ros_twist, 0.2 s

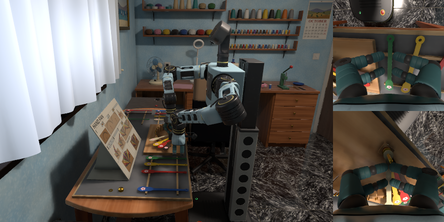R 321 55 57, -9 11 -99, -64 76 15, 1, tips 19 -8 108, 19 9 108, -19 9 108, -19 -9 107. L 294 265 45, 0 -14 -99, 0 99 -14, 13, tips 19 15 109, 19 -15 109, -19 -15 109, -19 15 109. Base. Camera 320 1376 662, 3 -95 -32, -100 -3 1

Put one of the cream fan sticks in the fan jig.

right_twist: {linear: {x: 0.000, y: 0.001, z: -0.025}, angular: {x: 0.00, y: 0.00, z: 0.00}}
right_gripper: {position: 0.000}
right_thumb: {thumb_x: 0.000, thumb_y: 0.000, thumb_z: 0.000}
right_index: {index_x: 0.000, index_y: 0.000, index_z: 0.000}
right_middle: {middle_x: 0.000, middle_y: 0.000, middle_z: 0.000}
right_ring: {ring_x: 0.000, ring_y: 0.000, ring_z: 0.000}
left_twist: {linear: {x: 0.000, y: 0.000, z: 0.000}, angular: {x: 0.00, y: 0.00, z: 0.00}}
left_gripper: {position: 0.014}
left_thumb: {thumb_x: 0.000, thumb_y: 0.000, thumb_z: 0.000}
left_index: {index_x: 0.000, index_y: 0.000, index_z: 0.000}
left_middle: {middle_x: 0.000, middle_y: 0.000, middle_z: 0.000}
left_ring: {ring_x: 0.000, ring_y: 0.000, ring_z: 0.000}
cmd_vel: {linear: {x: 0.000, y: 0.000}, angular: {z: 0.00}}
